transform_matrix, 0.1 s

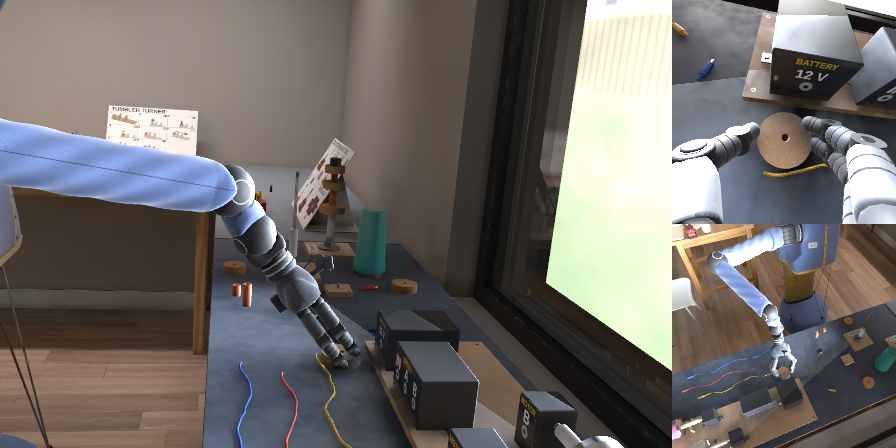R 913 -583 29, 64 -8 -77, 1 -99 11, 59, tips 0 -43 176, 15 33 177, -15 45 178. Base. Camera 684 -1747 529, 17 96 -22, 99 -15 7
matrix: 0.771 0.007 0.637 0.913 0.078 -0.993 -0.084 -0.583 0.632 0.114 -0.766 0.029; gripper: 0.059; thumb: 0.000 -0.043 0.176; index: 0.015 0.033 0.177; middle: -0.015 0.045 0.178
base: 0.000 0.000 0.000

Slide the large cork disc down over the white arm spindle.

matrix: 0.771 0.007 0.637 0.913 0.077 -0.994 -0.083 -0.583 0.632 0.113 -0.766 0.033; gripper: 0.044; thumb: 0.000 -0.033 0.175; middle: -0.015 0.031 0.177
